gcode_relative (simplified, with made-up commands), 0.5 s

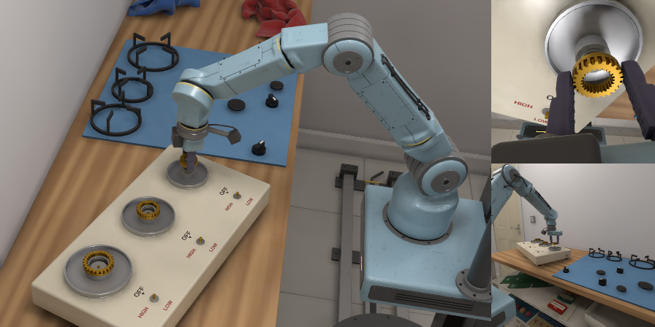R 601 76 130, 2 0 -100, 35 -94 1, 39. Base. Camera 420 1402 1252, 3 -77 -64, -99 -12 9

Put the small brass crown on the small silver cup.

G91 G1 X1.0 Y0.2 Z-20.1 A0.0 B0.0 C0.0 S34.4
